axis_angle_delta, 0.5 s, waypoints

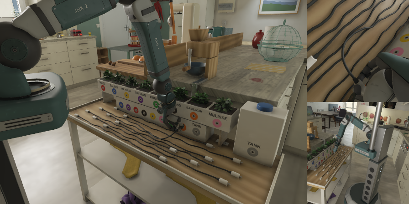R 584 57 46, 51 -51 -69, -8 78 -62, 0, tips 17 37 105, 19 60 107, 6 45 63. Base. Camera 143 -571 504, 40 83 -39, 90 -44 -1

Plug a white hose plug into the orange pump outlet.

position: 0.1 1.4 -1.4; rotation: -0.33 0.22 0.92 14.5; thumb: 0.4 2.3 -1.8; index: 0.6 -2.7 -2.1; middle: 0.0 0.0 0.0
base: 0.0 0.0 0.0
